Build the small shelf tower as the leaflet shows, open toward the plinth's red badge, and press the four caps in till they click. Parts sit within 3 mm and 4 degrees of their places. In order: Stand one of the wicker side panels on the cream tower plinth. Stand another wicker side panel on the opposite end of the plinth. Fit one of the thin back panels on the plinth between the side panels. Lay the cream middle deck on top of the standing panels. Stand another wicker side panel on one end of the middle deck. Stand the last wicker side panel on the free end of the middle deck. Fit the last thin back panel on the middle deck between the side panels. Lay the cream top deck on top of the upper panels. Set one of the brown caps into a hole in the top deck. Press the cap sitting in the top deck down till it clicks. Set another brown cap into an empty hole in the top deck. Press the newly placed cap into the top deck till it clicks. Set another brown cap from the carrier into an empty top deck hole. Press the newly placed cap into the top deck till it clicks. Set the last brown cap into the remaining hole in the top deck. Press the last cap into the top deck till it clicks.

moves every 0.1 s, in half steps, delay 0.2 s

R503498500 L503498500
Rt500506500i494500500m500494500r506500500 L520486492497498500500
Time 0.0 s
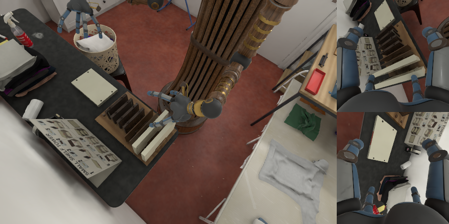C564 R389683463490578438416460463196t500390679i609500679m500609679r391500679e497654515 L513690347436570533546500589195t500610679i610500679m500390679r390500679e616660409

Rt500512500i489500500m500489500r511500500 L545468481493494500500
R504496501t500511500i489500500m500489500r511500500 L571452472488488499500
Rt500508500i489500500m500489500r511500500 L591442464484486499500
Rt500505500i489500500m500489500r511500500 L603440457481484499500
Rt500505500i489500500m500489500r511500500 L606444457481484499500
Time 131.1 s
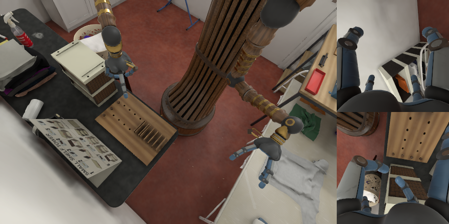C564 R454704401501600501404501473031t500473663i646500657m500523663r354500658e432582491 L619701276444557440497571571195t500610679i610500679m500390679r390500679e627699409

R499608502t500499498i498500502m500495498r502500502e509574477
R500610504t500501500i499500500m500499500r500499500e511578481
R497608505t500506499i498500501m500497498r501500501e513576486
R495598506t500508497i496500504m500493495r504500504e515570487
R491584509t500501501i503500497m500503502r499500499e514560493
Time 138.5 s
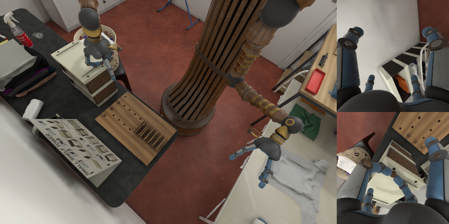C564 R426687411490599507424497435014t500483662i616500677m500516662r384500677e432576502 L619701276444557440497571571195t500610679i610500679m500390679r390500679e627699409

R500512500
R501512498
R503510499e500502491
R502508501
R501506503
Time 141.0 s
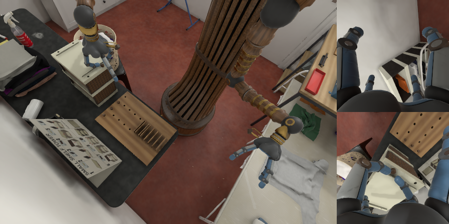C564 R426688411499600501425500434022t500479663i645500658m500520663r356500659e432579507 L619701276444557440497571571195t500610679i610500679m500390679r390500679e627699409

hold
hold
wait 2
Rt500505500m500495500
hold
Rt500505500m500495500
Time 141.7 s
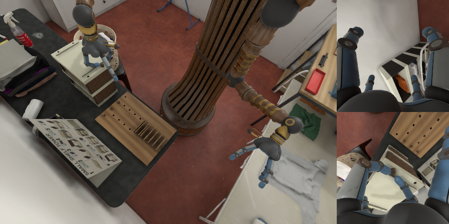C564 R426688411500600500425500434022t500479663i646500658m500520663r355500658e432580508 L619701276444557440497571571195t500610679i610500679m500390679r390500679e627699409

Rt500505500m500495500
Rt500503498i499500501m500495497r501500501
Rt500501500i500501500m500498500r499500500
Rt500503498i499500501m500496497r501500501
Rt500507496i493500506m500490493r506500505
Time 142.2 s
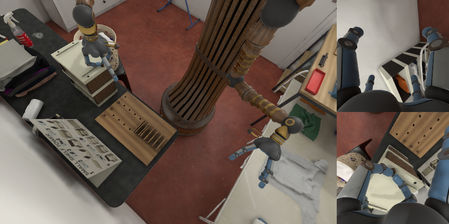C564 R426688411500600500425500434007t500487662i646500658m500513662r355500658e432580508 L619701276444557440497571571195t500610679i610500679m500390679r390500679e627699409

R502502501t500501500i501500500m500499500r501500500
R502508501t500502499i497500502m500496498r499500499
R504512502t500497503i504500497m500505504r495500496
R504510502m500504503r495500496
R502506501r495500496
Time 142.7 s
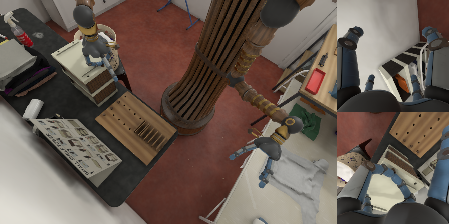C564 R426689411500600500425500434000t500490661i643500660m500508660r361500664e432581508 L619701276444557440497571571195t500610679i610500679m500390679r390500679e627699409

R502508501t500497503m500503503r496500496
R502512501r497500497
R502514501t500496504m500504504r496500497
Rr495500496
R501512503t500495505m500505505r497500497
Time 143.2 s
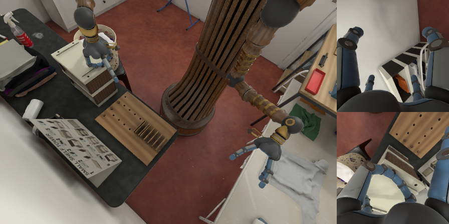C564 R426690411499600500425500434000t500490660i646500658m500510660r358500661e432582508 L619701276444557440497571571195t500610679i610500679m500390679r390500679e627699409

Rm500506506e500502496
Rt500494506
Rm501507507r497500497
Rt500493507m501508507
hold
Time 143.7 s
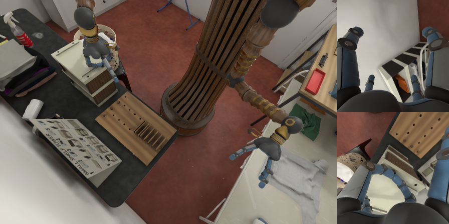C564 R426690411499600500425500434000t500490660i646500658m500509660r357500660e432581508 L619701276444557440497571571195t500610679i610500679m500390679r390500679e627700408

Rt500493508m501509508
Rt500492508m501510508
R501502503t500485508m501517508
R504482502t500479508m501524508
R505466498500490500500t500478506m500524506
R510452494499474502500t500497497m500504498e502472496
R519460484500456500500t500506495m499494495e501478485
R529474467500440500500t500508496m500491496e499492464
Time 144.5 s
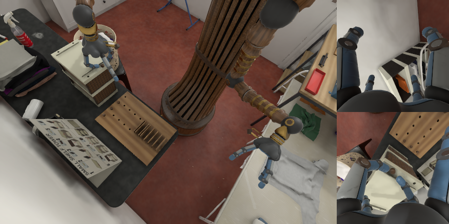C564 R427687410500600500427500432041t500470668i646500658m501530668r357500660e432579508 L619701275444557440497570571195t500610679i610500679m500390679r390500679e627700408

R535492455500432500500t500504498e498508453
R535502450500430500500e499512446
R537510451500430500500m500499499e500518445
R539514452500428500500e501522447
R537522456500428500500e503524444
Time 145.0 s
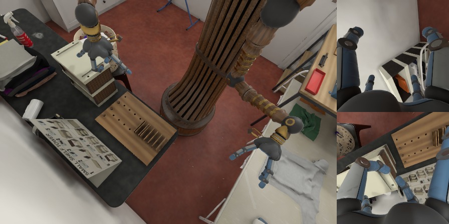C564 R434681401499600500474500403028t500477663i646500658m500524663r356500660e432577500 L619701276444557440497571571195t500610679i610500679m500390679r390500679e627699409

R532534460500430500500e504528446
R525560472500444500500e503542461
R512594488499468502500e503562470 Le497504496
R504618497497486501500e505578476
R501624503e507576481
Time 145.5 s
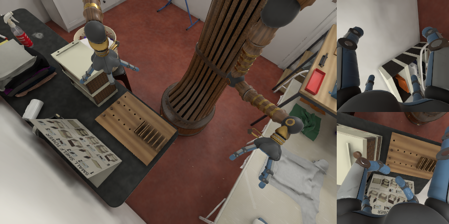C564 R442691389500600501538501408027t500477663i646500658m500523663r356500660e433584486 L619701275444557440497571571195t500610679i610500679m500390679r390500679e627699409

R500626504e511580477
R500628504e515584478
R500626504499502502500e519584478
R497620505e522580477
R492604507e521568488
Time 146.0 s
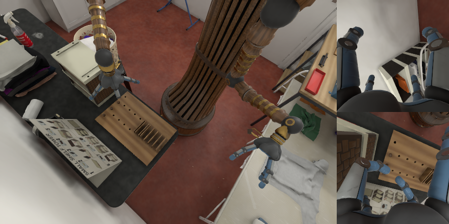C564 R443725388500600500545500411027t500477663i646500658m500523663r356500660e435606480 L619701276444557440497570571195t500610679i610500679m500390679r390500679e627699409

R489586513e519558493
R489562513e514540493
R491538509
R495520506
R498510504
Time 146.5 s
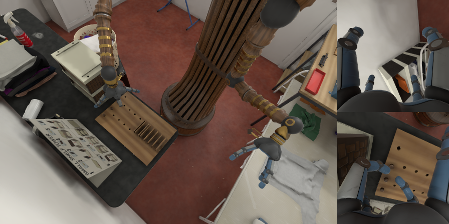C564 R441752390500600501544500410027t500477663i646500658m500523663r356500660e440623476 L619701275444557440497570571195t500610679i610500679m500390679r390500679e627699409

R499504502
R499500502
R501500503
hold
hold
hold
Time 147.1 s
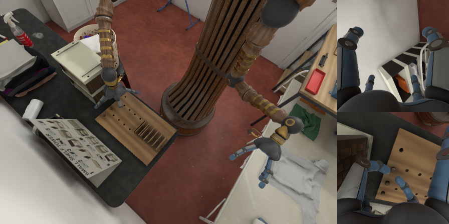C564 R440755391500600500544500410027t500477663i646500658m500523663r356500660e441625476 L619701275444557440497570571195t500610679i610500679m500390679r390500679e627699409

R502512501
R502526501
R502528501
R502522501
R501514503
R501506503
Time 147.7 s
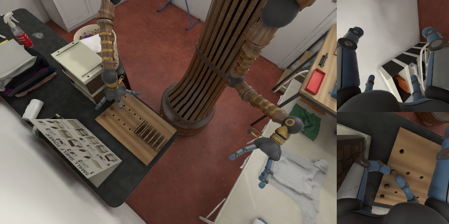C564 R440760391500600500544500410027t500477663i646500658m500523663r356500660e443628475 L619701275444557440497570571195t500610679i610500679m500390679r390500679e627699409

hold
hold
Rt500505500m500496500r498500498
hold
Rt500505500m500496500
Rt500505500m500496500r497500497
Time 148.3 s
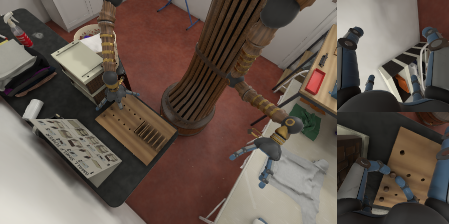C564 R440762391500600500544500410025t500478663i646500658m500522662r357500660e443630475 L619701275444557440497571571195t500610679i610500679m500390679r390500679e627699409

Rm500496501
Rt500499500m500499500
Rt500501498i498500502m500497497r498500498
Rt500503497i493500506m500495496r503500502
Ri492500507r507500505
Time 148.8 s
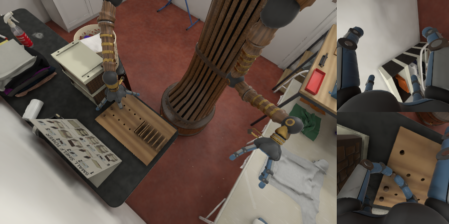C564 R440762391500600500544500410015t500484663i646500658m500518663r358500661e443630475 L619701275444557440497571571195t500610679i610500679m500390679r390500679e627699409

Ri492500507r507500505
R502494501i492500506r504500503
R502486501i492500506
R502478501i493500505r499500499e494484499
R502472501e492480498
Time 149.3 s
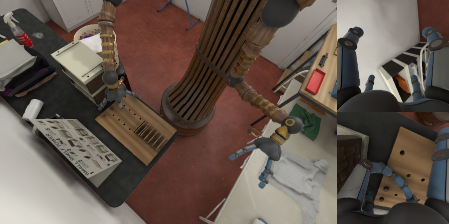C564 R440762391500600500544500410014t500484662i636500666m500517662r371500671e443630475 L619701275444557440497570571195t500610679i610500679m500390679r390500679e627699409

R505462498e491476500
R512448494e489472504
R511428492e485460504
R510410494e481446507
R506392496e480436515
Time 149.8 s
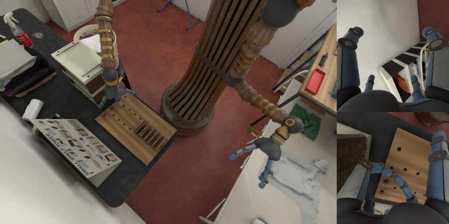C564 R441752390499600500544500410014t500484662i629500671m500517662r375500674e440623476 L619701275444557440497571571195t500610679i610500679m500390679r390500679e627699409

R504380500e480428519
R502374501e482424520
R501374503e485424517
R502372501e489428513
R500372500e492426516
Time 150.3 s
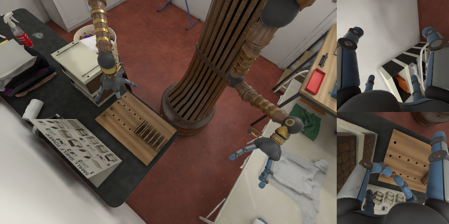C564 R443723388499600499544500410014t500484662i629500671m500517662r376500674e435604481 L619701275444557440497571571195t500610679i610500679m500390679r390500679e627699409

R493376501501508498500e496428513 Le496500498
R483380503503522499500e498432513
R462394506504540502500e501442507
R435414506504556506500e503452504
R414442508505566507500e504468497
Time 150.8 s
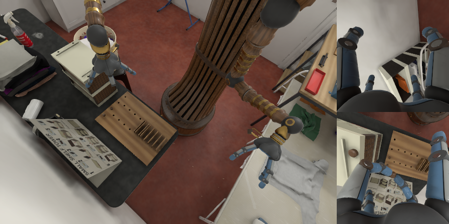C564 R441689389499600500537500407014t500484662i629500671m500517662r376500674e433583487 L619701275444557440497571571195t500610679i610500679m500390679r390500679e626699409

R407470509503570508500e503482488
R414498508502564510500e502498486
R428520507502556510500e501514479
R448534506500546509500e501522480
R469540505498534508500e501522485
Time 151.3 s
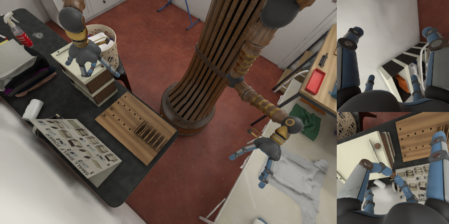C564 R419676391494600505478504403014t500484662i629500671m500517662r376500674e433575486 L619701275444557440497571571195t500610679i610500679m500390679r390500679e626699409

R488536503499520506500
R496526503501508503500
R501516503
R502510501
R502504501
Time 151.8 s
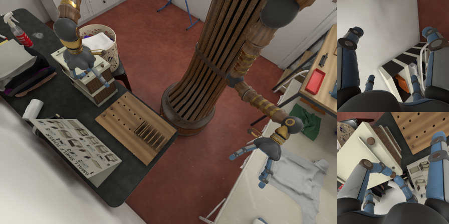C564 R411685391491599509451503413014t500484662i629500671m500517662r376500674e433580483 L619701276444557440497570571195t500610679i610500679m500390679r390500679e626699409

hold
hold
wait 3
R503506504
R503512504
R501514503
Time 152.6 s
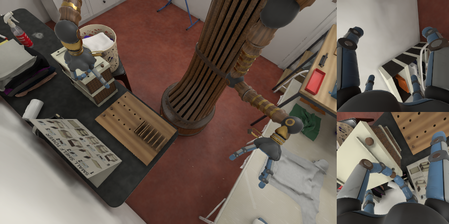C564 R411687391491599508452503413014t500484662i629500671m500517662r376500674e433581483 L619701276444557440497571571195t500610679i610500679m500390679r390500679e626699409

R501512503
R501510503
R501508503
R501508503
R501506503
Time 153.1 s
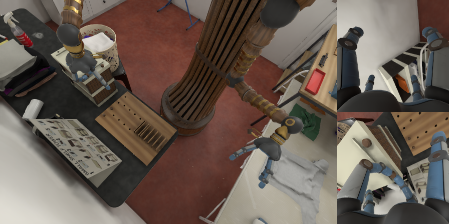C564 R411691391491599508452503413014t500484662i629500671m500517662r376500674e433584482 L619701275444557440497571571195t500610679i610500679m500390679r390500679e626699409

hold
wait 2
Rt500501499m500498499r498500499
Rt500499500m500499500r499500500
Rm500501500
Rt500499500m500502500
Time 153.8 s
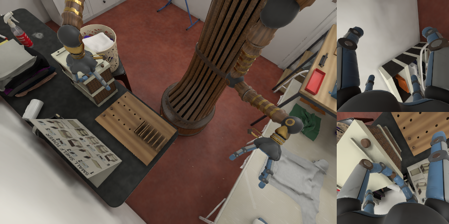C564 R411692392491599508452503413014t500484662i629500671m500517662r376500674e433585482 L619701276444557440497571571195t500610679i610500679m500390679r390500679e626699409

Rt500499500r501500501
Rt500498500i501500499r500500501
R501492503498500499500i503500498m500501500r497500498
R501482503495500496500i510500493r490500493
R500478504491500491500t500499500i510500492r486500491e497496521
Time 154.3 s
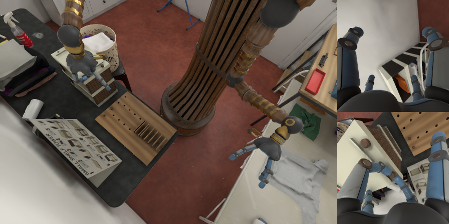C564 R411692391491599508452503413018t500481662i629500671m500519662r375500674e433585482 L619701276444557440497571571195t500610679i610500679m500390679r390500679e626699409

R498482504488500488500m500501501r481500486
R498488504490500489500i505500496r487500490
R498496504495500493500r490500492
Ri506500495
Ri505500496r497500497
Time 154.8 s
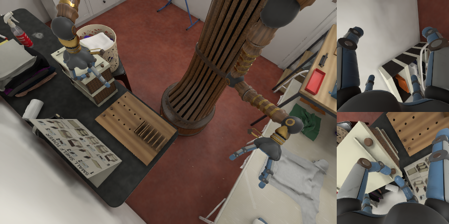C564 R411688392498600502452500413021t500480662i635500667m500520663r361500664e432585488 L619701276444557440497571571195t500610679i610500679m500390679r390500679e626699409

Ri505500496r497500497
hold
Ri504500496r496500496
hold
Ri502500498r495500496
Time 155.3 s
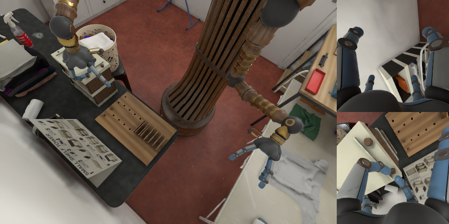C564 R411688391500600500452500412021t500480662i643500661m500520663r357500661e432585489 L619701275444557440497571571195t500610679i610500679m500390679r390500679e626699409

hold
Rr497500497
Rt500504501m500495500
hold
Rt500505500m500495500
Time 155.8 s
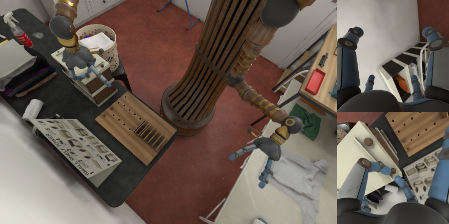C564 R410688392500600500452500412021t500480662i646500657m500520663r354500657e432585489 L619701276444557440497571571195t500610679i610500679m500390679r390500679e626699409

Rt500501499m500499499
Rt500504497i498500502m500494496r503500503
Rt500502500i500500501m500498500r500500501
Rt500503499i499500501m500496498r502500501
Rt500507495i496500503m500489492r504500503
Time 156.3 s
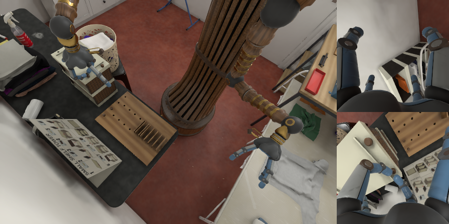C564 R410688392500600500452500412010t500485662i646500658m500515662r354500657e432585489 L619701276444557440497571571195t500610679i610500679m500390679r390500679e626699409

Rt500501500i500500499m500499500r499500499
Rt500503498i501500499m500495497r498500498
R502500501t500497504i506500494m500505505r493500494
R502506501r495500496
R503510504i503500497
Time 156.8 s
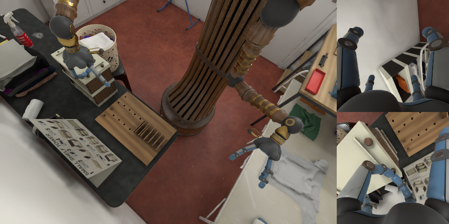C564 R410688392500600500452500412000t500490660i640500663m500508659r359500662e432585489 L619701276444557440497571571195t500610679i610500679m500390679r390500679e626699409

R503510504r498500498
R502508501i506500495
R502512501r499500499
R501514503i508500493
R501514503i503500497m499502502
